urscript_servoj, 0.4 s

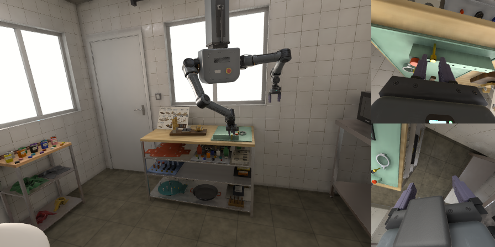R joints 78 126 -106 110 -63 -2 72, 100 -639 338, 0 0 -100, 0 -100 0, 94. L joints -34 -5 -67 71 46 -18 -9, 30 -138 69, 43 -25 -87, 50 86 0, 31. Torso joints 763. Base. Camera -1584 631 655, 95 -19 -25, -21 -97 -7
servoj([1.3556, 2.1992, -1.8548, 1.9141, -1.0950, -0.0322, 1.2584]) # right
rq_move(0) # right
servoj([-0.5979, -0.0872, -1.1671, 1.2472, 0.8115, -0.3083, -0.1525]) # left
rq_move(171) # left
set_torso([0.763])
set_base([0.000, 0.000, 0.0000])

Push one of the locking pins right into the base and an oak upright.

servoj([-0.5992, -0.0876, -1.1677, 1.2458, 0.8123, -0.3063, -0.1520]) # left
rq_move(255) # left
set_base([0.000, 0.000, -0.0001])
